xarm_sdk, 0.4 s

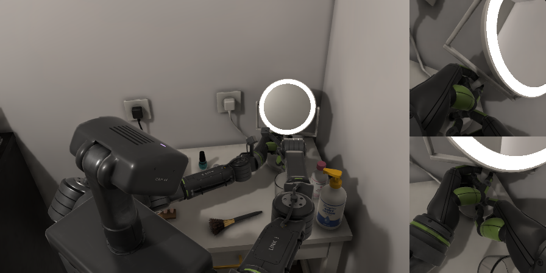R 664 87 795, -18 34 -92, 98 6 -17, 0, tips 33 78 94, 29 113 118, 5 40 64, -10 37 58, -22 37 55. L 759 106 850, 76 -63 -15, -64 -77 0, 0, tips 21 -53 115, 25 -63 123, 5 -37 84, -10 -40 66, -21 -39 60. Camera -197 -438 1774, 55 55 -63, 66 -75 -7
right.set_servo_cartesian([663.5, 87.2, 794.9, -169.7, -20.1, 89.9])
right.set_gripper_position(0)
right.move_thumb(32.9, 78.4, 94.1)
right.move_index(29.3, 112.6, 118.0)
right.move_middle(5.2, 40.0, 64.4)
right.move_ring(-9.8, 37.3, 58.3)
right.move_little(-22.1, 37.4, 54.6)
left.set_servo_cartesian([759.1, 105.7, 850.3, 178.6, -81.6, -38.3])
left.set_gripper_position(0)
left.move_thumb(21.5, -53.4, 115.3)
left.move_index(25.3, -63.1, 122.7)
left.move_middle(4.9, -37.3, 83.7)
left.move_ring(-10.1, -39.8, 66.2)
left.move_little(-20.9, -39.0, 59.6)

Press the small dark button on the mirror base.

right.set_servo_cartesian([661.1, 82.6, 807.8, -170.0, -20.0, 90.3])
right.move_thumb(32.7, 78.2, 94.4)
right.move_index(27.9, 109.6, 120.9)
right.move_middle(5.2, 40.0, 64.3)
right.move_ring(-9.9, 37.3, 58.2)
right.move_little(-21.6, 36.7, 54.9)
left.set_servo_cartesian([757.7, 106.6, 851.3, 179.5, -82.1, -39.1])
left.move_thumb(23.8, -75.6, 96.9)
left.move_index(22.0, -47.9, 116.9)
left.move_middle(4.9, -38.6, 87.7)
left.move_ring(-10.2, -39.9, 65.4)
left.move_little(-21.3, -39.0, 59.1)
